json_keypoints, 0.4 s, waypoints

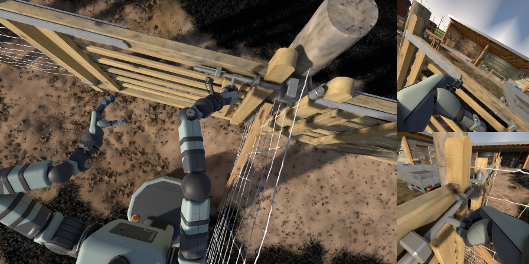R 744 -207 1109, 70 11 -70, 7 -99 -8, 0, tips 14 41 100, 17 49 106, 5 40 102, -9 37 100. L 527 149 1250, 69 -70 -18, -70 -71 9, 81, tips 13 10 103, 18 -89 104, 3 -89 105, -11 -90 102. Camera 421 -159 2047, 12 3 -99, 24 -97 0
{"right": {"points": [659.1, -219.3, 1193.1, 742.9, -196.6, 1109.7, 744.4, -216.5, 1108.2], "thumb": [13.5, 40.6, 99.9], "index": [17.1, 49.2, 105.8], "middle": [4.9, 40.4, 102.3], "ring": [-9.3, 37.2, 99.6]}, "left": {"points": [443.8, 232.6, 1271.3, 491.6, 112.8, 1254.2, 561.8, 184.3, 1245.3], "thumb": [12.6, 10.3, 103.3], "index": [17.8, -89.0, 104.3], "middle": [3.4, -89.5, 105.3], "ring": [-10.6, -90.1, 102.1]}}

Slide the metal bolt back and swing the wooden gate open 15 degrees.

{"right": {"points": [657.8, -189.8, 1202.4, 742.6, -166.8, 1120.0, 744.2, -186.7, 1118.6], "thumb": [17.5, 62.1, 86.4], "index": [16.1, 23.3, 93.8], "middle": [4.0, 35.5, 99.2], "ring": [-10.5, 37.3, 99.7]}, "left": {"points": [442.2, 234.4, 1271.1, 489.9, 114.5, 1254.3, 560.2, 185.9, 1245.4]}}
